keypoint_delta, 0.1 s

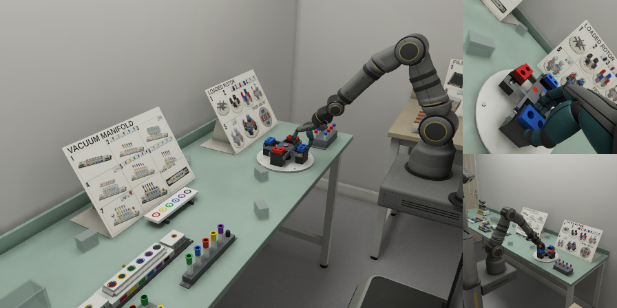R 274 643 1405, -3 100 2, -84 -3 53, 34, tips 12 16 104, 20 63 106, 5 63 106. Base. Camera 1523, -1 43 90, 100 1 0

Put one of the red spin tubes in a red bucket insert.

R500500500504500498496500502t501500500i500499499 B500500500
